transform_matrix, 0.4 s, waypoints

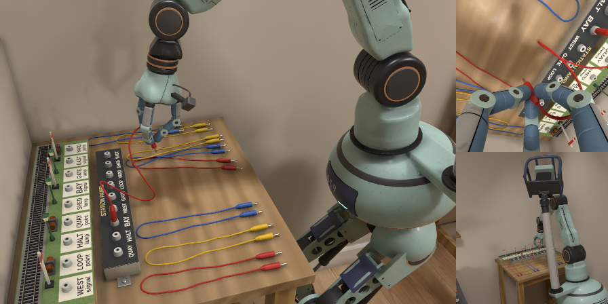R 488 -42 140, 22 2 -98, 98 -1 22, 6, tips 0 -10 145, 11 5 146, -10 5 145. Base. Camera 557 744 612, -24 -80 -55, -96 29 0
matrix: 0.004 0.976 0.220 0.488 1.000 -0.008 0.018 -0.042 0.020 0.220 -0.975 0.140; gripper: 0.006; thumb: 0.000 -0.010 0.145; index: 0.011 0.005 0.146; middle: -0.010 0.005 0.145
base: 0.000 0.000 0.000

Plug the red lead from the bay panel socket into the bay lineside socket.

matrix: -0.001 0.902 0.432 0.645 0.999 -0.013 0.029 -0.055 0.032 0.432 -0.901 0.145; gripper: 0.000; thumb: 0.000 -0.004 0.142; index: -0.001 -0.001 0.139; middle: 0.003 -0.001 0.138
